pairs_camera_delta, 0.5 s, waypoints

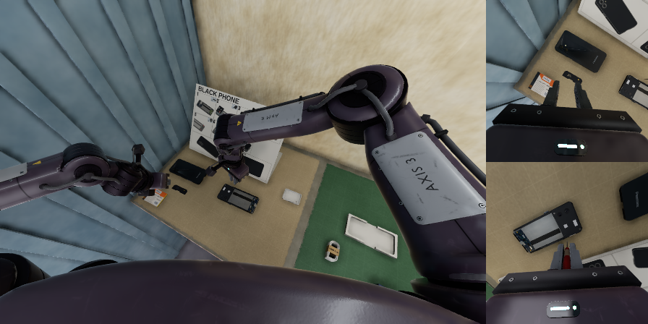R -35 70 685, -1 59 81, -71 -57 41, 10. L -287 71 616, 0 16 99, 100 0 0, 30. Base. Head 5 54. Camera 1512, 0 -58 -81

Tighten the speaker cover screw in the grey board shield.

R: position x=-6 y=+12 z=-1 grip=-10 | L: position x=+0 y=+0 z=+0 rotation rx=+0.0 ry=+0.4 rz=-0.3 | base forward=+0 left=+0 turn_left=+0.0 | head pan=+0.1 tilt=+0.0
